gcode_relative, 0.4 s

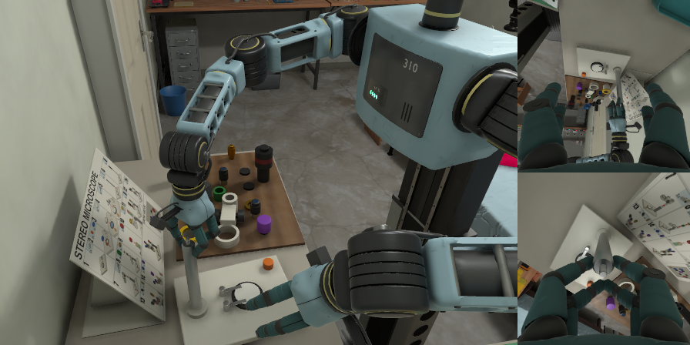R 539 1 227, 0 0 -100, 54 -84 0, 19, tips 18 -18 130, 19 17 131, -19 5 126, -19 -4 126. L 443 275 347, 6 -54 -84, 99 12 0, 112, tips 19 66 131, 19 -66 131, -19 -66 131, -19 66 131. Base. Camera 623 567 811, -29 -75 -59, -93 36 1

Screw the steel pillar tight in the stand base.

T1 G91 G1 X1.3 Y16.2 Z-0.2 A-0.3 B0.0 C-51.3 S3.7
